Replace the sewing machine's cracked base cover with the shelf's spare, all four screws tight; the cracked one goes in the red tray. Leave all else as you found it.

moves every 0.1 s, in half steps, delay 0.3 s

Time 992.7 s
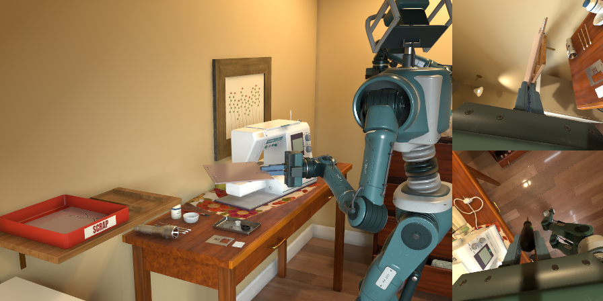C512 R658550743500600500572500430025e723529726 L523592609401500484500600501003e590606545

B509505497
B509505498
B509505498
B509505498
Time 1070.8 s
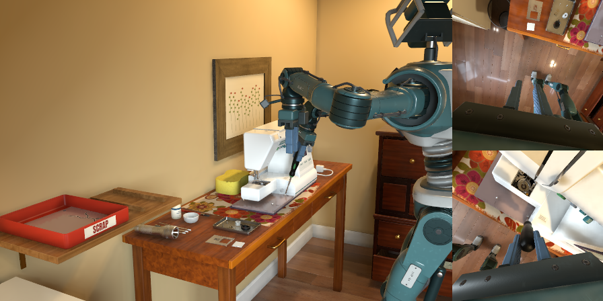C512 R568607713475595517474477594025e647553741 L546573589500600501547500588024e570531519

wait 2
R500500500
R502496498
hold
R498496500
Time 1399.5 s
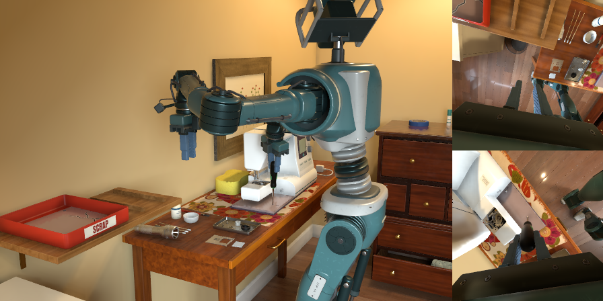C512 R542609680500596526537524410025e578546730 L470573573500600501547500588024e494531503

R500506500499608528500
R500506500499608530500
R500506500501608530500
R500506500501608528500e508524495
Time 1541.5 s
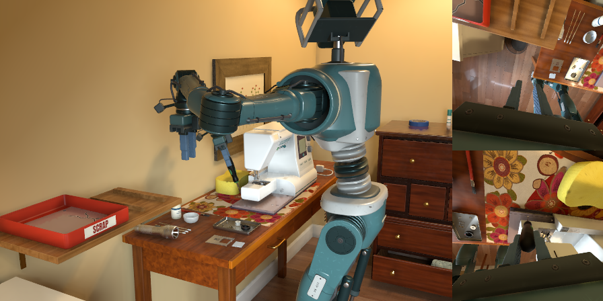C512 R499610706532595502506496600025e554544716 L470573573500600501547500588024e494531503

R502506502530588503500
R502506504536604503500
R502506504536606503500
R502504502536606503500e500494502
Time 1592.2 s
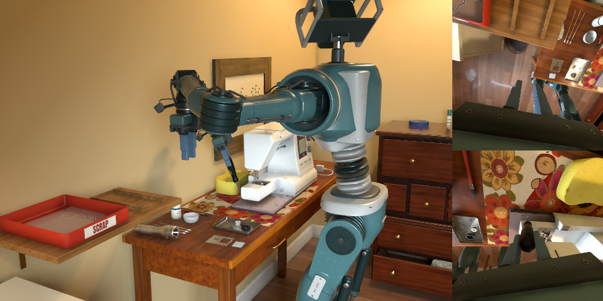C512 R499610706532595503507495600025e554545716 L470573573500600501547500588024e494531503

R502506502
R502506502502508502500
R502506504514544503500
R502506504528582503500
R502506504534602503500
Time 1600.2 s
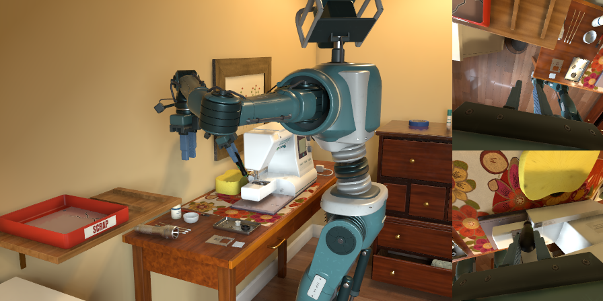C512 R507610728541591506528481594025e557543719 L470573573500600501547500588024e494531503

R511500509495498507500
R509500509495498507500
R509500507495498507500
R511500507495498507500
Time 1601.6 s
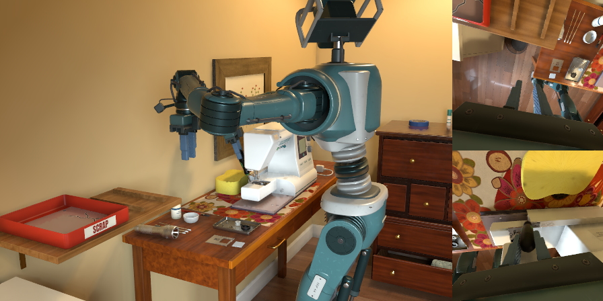C512 R511608731532595499527492596025e567542725 L470573573500600501547500588024e494531503

R502504502536604499500
R502504502536604499500
R504504502536606499500e502496502
R504504500538606499500
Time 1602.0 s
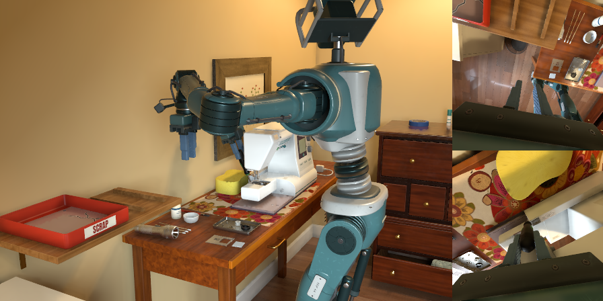C512 R511608731532595499575475561025e567542725 L470573573500600501547500588024e494531503

R504504500538604499500
R502504500536604499500
R502504500534598499500
R502504500522562500500
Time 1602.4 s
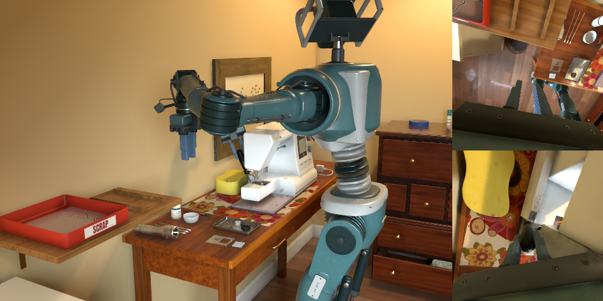C512 R512608731532595499595468493025e567542726 L470573573500600501547500588024e494531503

hold
hold
hold
R502504502514544501500
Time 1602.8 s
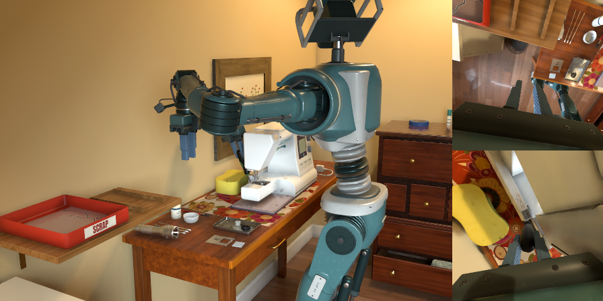C512 R512608731532595499569476431025e567542726 L470573573500600501547500588024e494531503

R502504502530588499500
R502506500536602499500
R502506500536604499500
R502504500536604499500
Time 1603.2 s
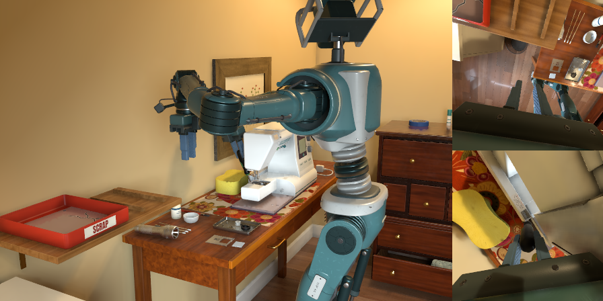C512 R512608731532595499558480421025e568542726 L470573573500600501547500588024e494531503

R502504500536604499500
R502506500538604499500
R500506500536598499500e502496500
R500506500522562500500
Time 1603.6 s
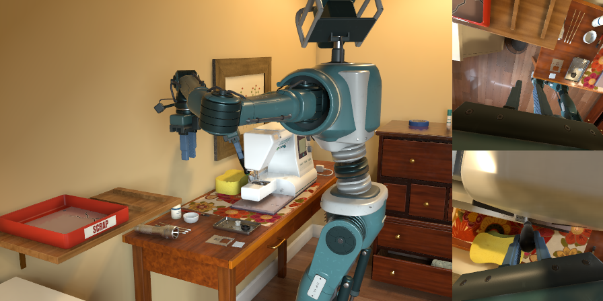C512 R512608731532595499476507403025e568542726 L470573573500600501547500588024e494531503

hold
R502506502502504500500
hold
R502504502504506500500
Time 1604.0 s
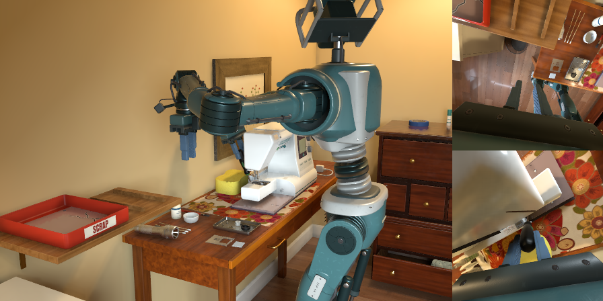C512 R512608730532595499428523434025e567542726 L470573573500600501547500588024e494531503

R502506500516542501500
R502506500530582499500
R500506502536600499500
R500506502536604499500
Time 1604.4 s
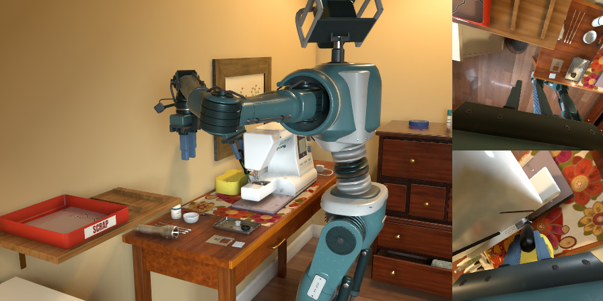C512 R512608730532595499424525440025e568542726 L470573573500600501547500588024e494531503

R500506502536604499500
R500504502536604499500
R500504502536604499500
R502504502538606499500
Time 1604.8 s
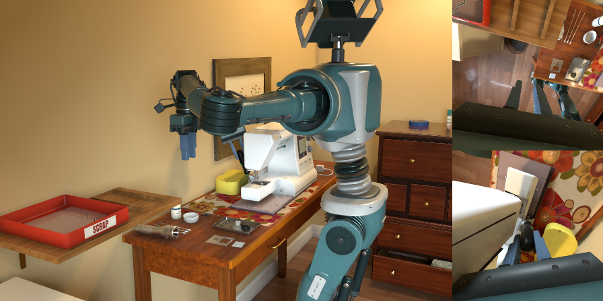C512 R511608730532595499406532514025e567542726 L470573573500600501547500588024e494531503

R502504502538606499500
R502504502534596499500
R502504502522560498500
R502504502508522499500
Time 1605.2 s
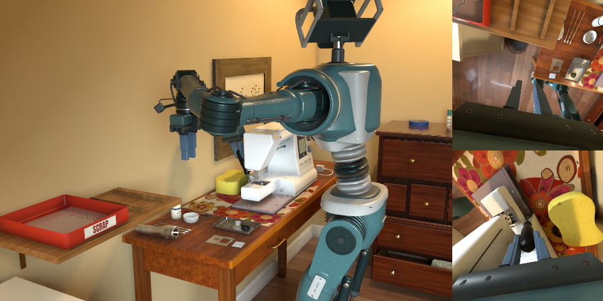C512 R511608730532595499439521576025e567542725 L470573573500600501547500588024e494531503

hold
hold
R500500500
R500498500498492498500
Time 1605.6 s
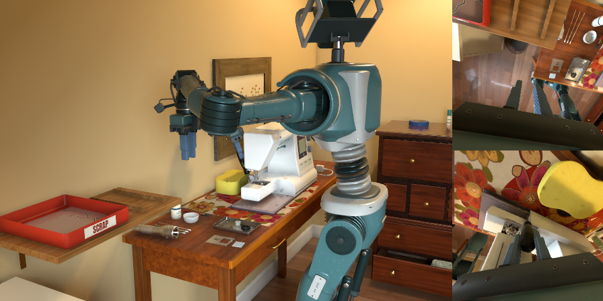C512 R511608730532595499481507598025e567543726 L470573573500600501547500588024e494531503

R500496500486456499500
R500496500472416501500e498490500
R500498500466398501500
R500498500466396501500
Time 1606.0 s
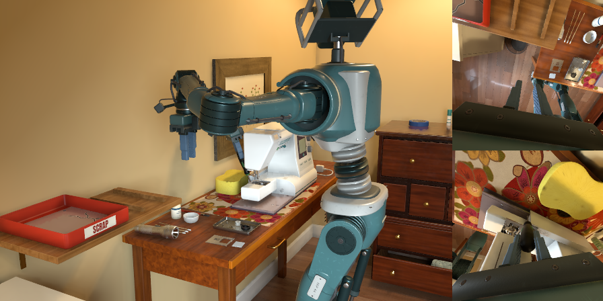C512 R511608730532595499468512594025e567543726 L470573573500600501547500588024e494531503

R502498500466396501500
R502498500466396501500
R502500500466396501500
R500500500466396499500
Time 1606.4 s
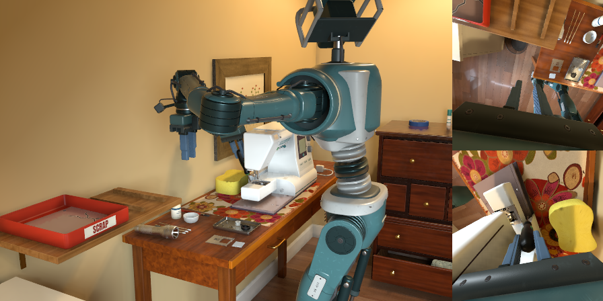C512 R512608730532595499413529539025e568542726 L470573573500600501547500588024e494531503

R500498502466396499500
R500498502466396501500
R502498502466396501500
R502500502466396501500
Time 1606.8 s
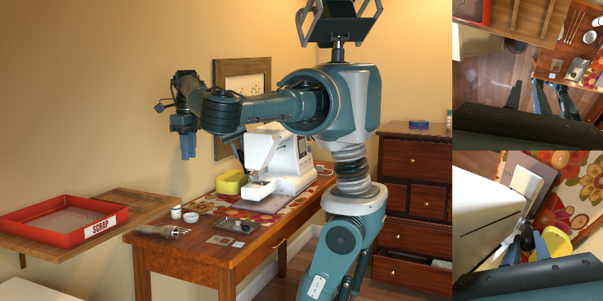C512 R512608730532595499414529459025e567542726 L470573573500600501547500588024e494531503

R500500502466396499500
R500500502466396499500
R500500502466396501500
R500500502464396501500
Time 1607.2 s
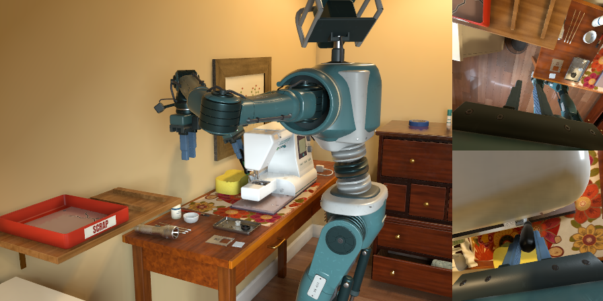C512 R512608730532595499469509405025e568542726 L470573573500600501547500588024e494531503

R500500502464394499500
R498500502466394499500
R498500502466396501500
R498500502466396501500
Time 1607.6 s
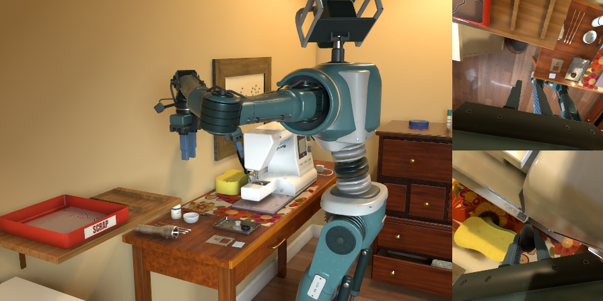C512 R512608731532595499546484413025e568542726 L470573573500600501547500588024e494531503

R498500502466396501500
R498500500466396499500
R498500500466396499500
R500500500464396499500
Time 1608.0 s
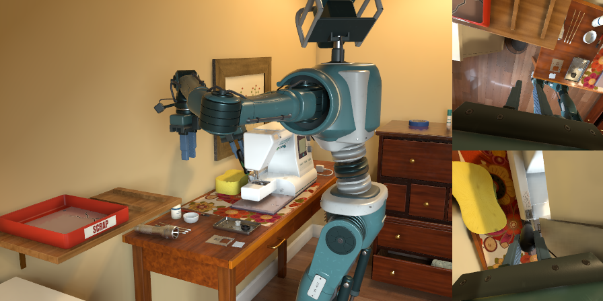C512 R512608731531595500590470467025e568542726 L470573573500600501547500588024e494531503

R500500500464396499500
R500500498466396501500
R500500498466396501500
R500500500466404499500
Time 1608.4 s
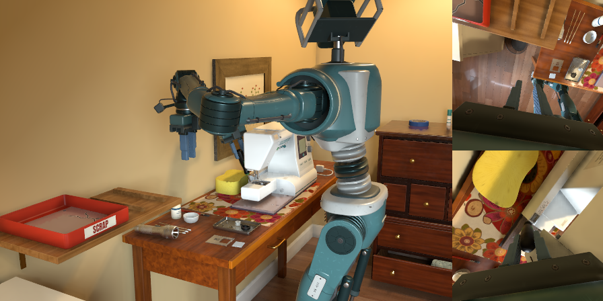C512 R511608731532595499579474556025e567542725 L470573573500600501547500588024e494531503

R498500500478440500500
R500500500494478501500
R500500500500496500500
R500498500
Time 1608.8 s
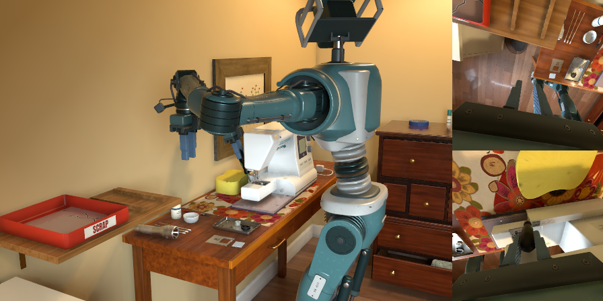C512 R511608731532595499528492596025e567542725 L470573573500600501547500588024e494531503

hold
hold
R500500498
R502504498
R502508500
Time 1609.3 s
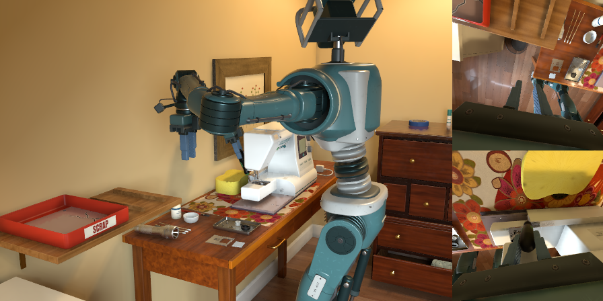C512 R511608731532595500526492596025e567542725 L470573573500600501547500588024e494531503

hold
hold
hold
R502504502514542501500
